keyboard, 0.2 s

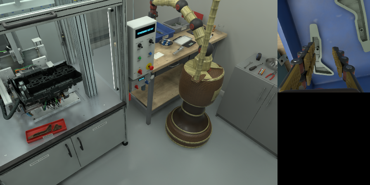R 168 968 2188, 0 100 1, 88 -1 47, 38. Base. Camera 1973, 1 67 74, 100 -2 0

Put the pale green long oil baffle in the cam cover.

> a16 f5 w5 k1
